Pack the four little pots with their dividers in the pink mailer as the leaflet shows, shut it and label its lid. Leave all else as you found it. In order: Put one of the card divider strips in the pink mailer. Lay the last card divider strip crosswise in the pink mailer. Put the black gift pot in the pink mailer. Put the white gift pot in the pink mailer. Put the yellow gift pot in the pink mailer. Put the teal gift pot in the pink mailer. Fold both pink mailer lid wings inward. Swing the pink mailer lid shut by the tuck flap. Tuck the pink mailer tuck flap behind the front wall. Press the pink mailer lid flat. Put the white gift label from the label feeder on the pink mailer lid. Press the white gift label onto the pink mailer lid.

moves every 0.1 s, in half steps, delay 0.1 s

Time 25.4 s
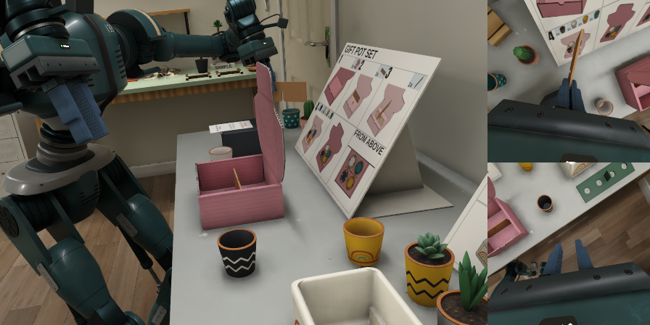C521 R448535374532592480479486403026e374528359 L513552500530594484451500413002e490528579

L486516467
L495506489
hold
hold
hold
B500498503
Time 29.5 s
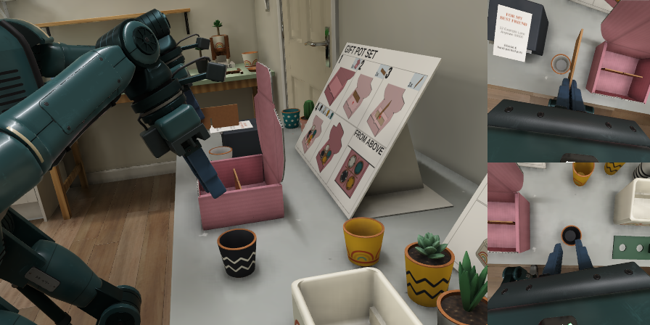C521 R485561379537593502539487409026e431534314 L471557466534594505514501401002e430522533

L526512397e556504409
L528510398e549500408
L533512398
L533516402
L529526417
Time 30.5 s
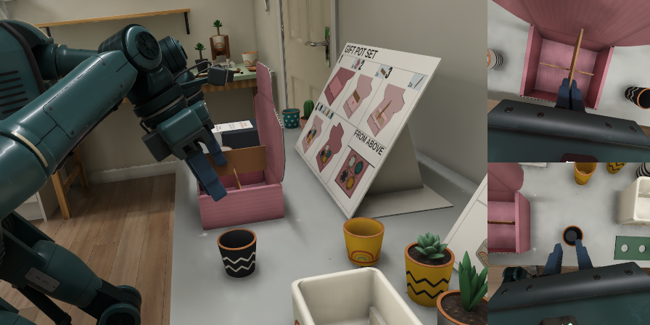C521 R485561379537593502539487409026e432534314 L483569429534594505514500401002e445526499

L501504502
hold
hold
L505504497
L508510494
L506514495
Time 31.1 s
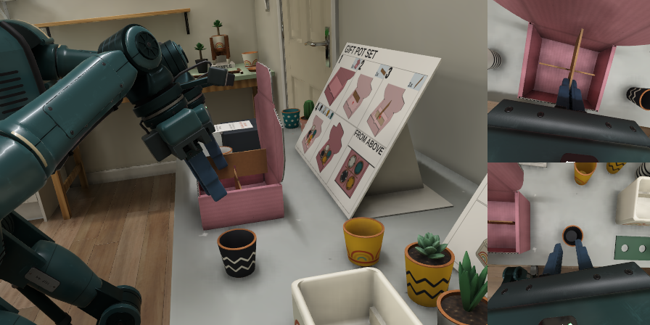C521 R485561379537593502539487409026e431534314 L483571429534594505514500401002e445527498

L502518499
L500520500
L499518503
L499518507
L500518509
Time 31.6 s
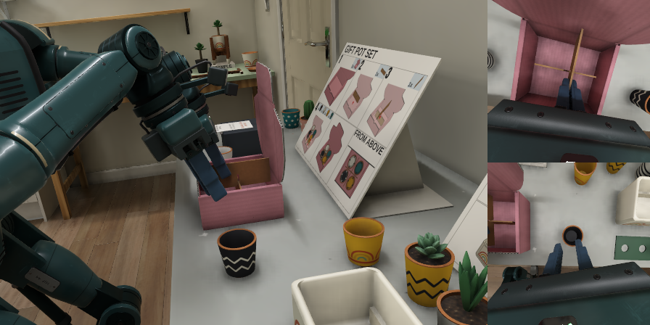C521 R485561379537593502539487409026e431534314 L484575429534594505513500401002e444529499

L500516509
L499516507
L497520504
L498526501
L500528500
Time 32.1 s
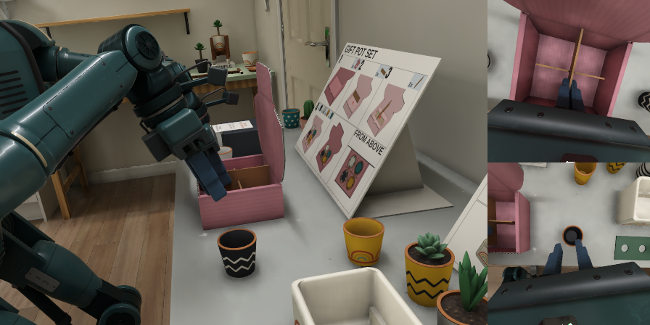C521 R485561379537593502539487409026e431534314 L483581430534594505513500401002e443532500

L502526499
L500518500
hold
hold
L500504500500500500520
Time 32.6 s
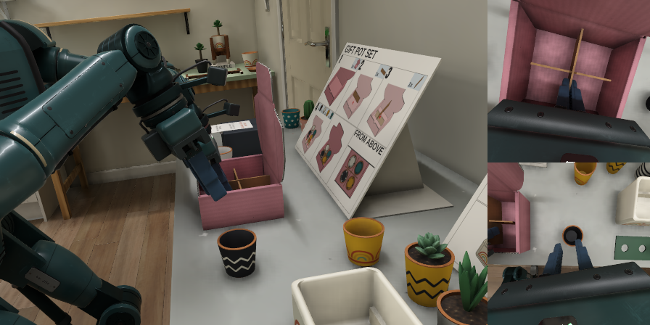C521 R485561379537593502539487409026e431534314 L484585430534594505513500401002e443534500

R500500500
hold
hold
hold
hold
R501526506 L491476500
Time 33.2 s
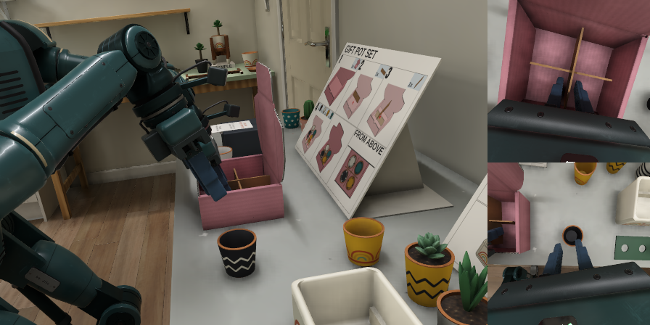C521 R485561379537593502539487409026e431534314 L484585430534594505513500401022e443534500

R501552511 L483450502500498500504
R503560512 L482438513497494499500
R505556511 L484438532496492497500
R508548507 L489440556496490495500
R511540504 L495444573496486495500
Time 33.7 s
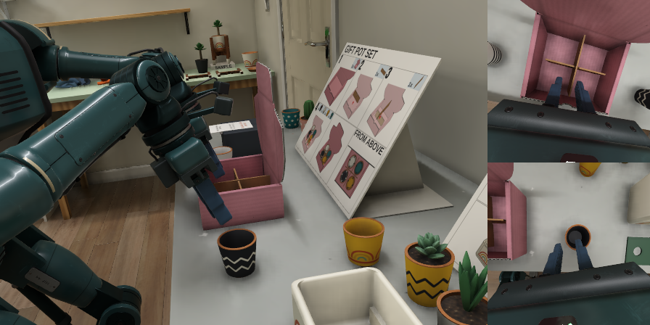C521 R485575382537593502539487409026e430540315 L480571435536593504518497402026e442528508

R514536502 L499448580496486495500
R513534500500500500474 L500450582496488495500
R507522501 L500450584496488495500
L500452584496488497500
L500454584496490497500
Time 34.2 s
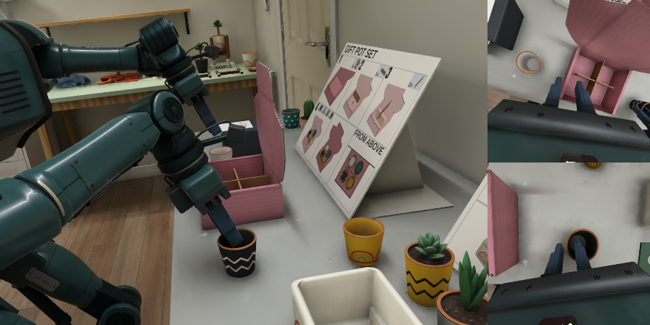C521 R488583382537593502539487409012e430542316 L479557458540592504530492405026e434522528

L503454585496490497500
L504456587496490497500
L502458579496492497500
L501474548
hold
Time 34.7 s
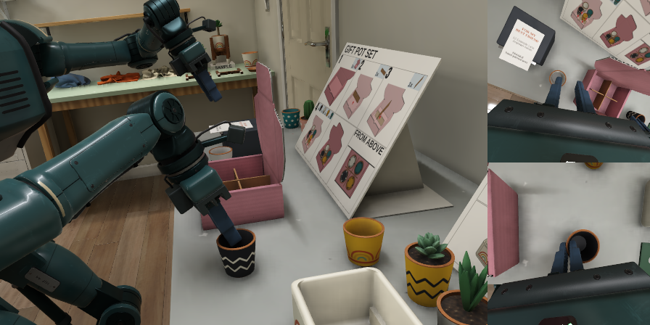C521 R488583382537593502539487409006e430542316 L480545480542591504537487408026e423518542

L503500501
hold
R500496500 L500498504
R499474507 L503488525500498500500
R496450520 L504478545499496498500
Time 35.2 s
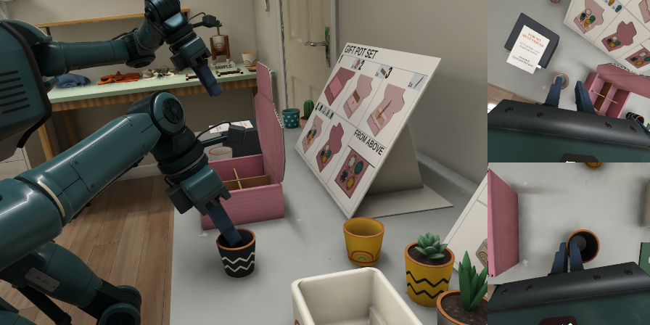C521 R488582382537593502539487409006e431542316 L480544482542591505537488408026e422518543

R493434541 L501484535
R493430559500498500500
R494436571500496500500
R492446579500494500500e561478562
R487458588500494500500e560460560
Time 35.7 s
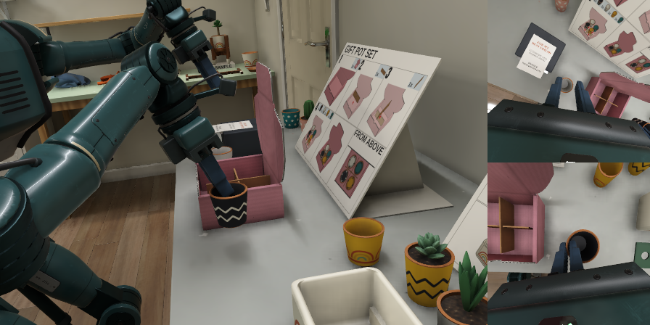C521 R486564397537593503541487410006e445539330 L481541487542590505539487409026e420517545

R485470594502494499500e556444557
R483480595502492499500e550448563
R483484595501490502500e544454568
R482490597501490502500e537470578
R482496597502490499500
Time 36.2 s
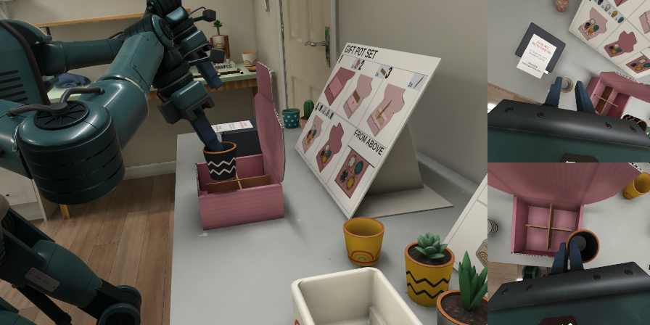C521 R482557423537593506547486413006e458526349 L481541487542590505539487409026e420517545

R482508593502488499500
R484518583500488500500
R490526554500492500500
R495526522
R498518505502498499500
